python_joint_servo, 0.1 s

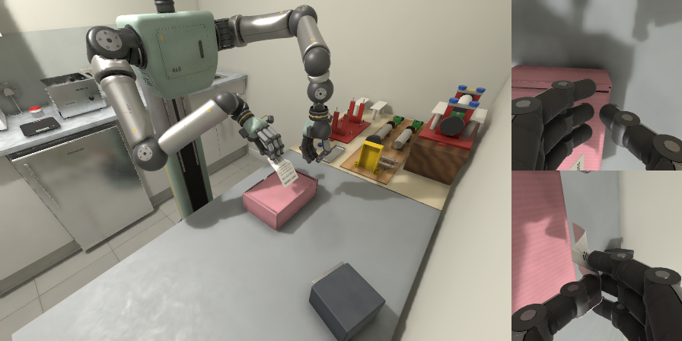R joints 38 14 -59 116 -65 -101 125, 545 13 201, 84 -1 -54, 54 -1 84, 0, tips 0 -6 144, 23 2 144, 0 8 147, -23 1 145. L joints 100 20 -114 77 -69 10 -33, 628 137 160, 6 0 -100, 100 -2 6, 4, tips 0 12 145, 23 -10 147, 0 -10 146, -23 -10 147. Torso joints 841. Base. Camera 954 -491 613, -57 57 -59, 73 69 -4
right.servo_j([0.662, 0.241, -1.031, 2.020, -1.127, -1.766, 2.175])
right.gripper.move(0.000)
right.move_thumb(0.000, -0.006, 0.144)
right.move_index(0.023, 0.002, 0.144)
right.move_middle(0.000, 0.008, 0.147)
right.move_ring(-0.023, 0.001, 0.145)
left.servo_j([1.738, 0.344, -1.992, 1.339, -1.211, 0.180, -0.582])
left.gripper.move(0.004)
left.move_thumb(0.000, 0.012, 0.145)
left.move_index(0.023, -0.010, 0.147)
left.move_middle(0.000, -0.010, 0.146)
left.move_ring(-0.023, -0.010, 0.147)
torso.move(0.841)
base.move(0.000, 0.000, 0.000)

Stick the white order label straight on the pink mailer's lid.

right.servo_j([0.661, 0.240, -1.031, 2.021, -1.127, -1.767, 2.174])
right.move_thumb(0.000, 0.000, 0.141)
right.move_index(0.023, 0.003, 0.144)
right.move_middle(0.000, -0.002, 0.143)
left.servo_j([1.739, 0.346, -1.991, 1.343, -1.211, 0.179, -0.581])
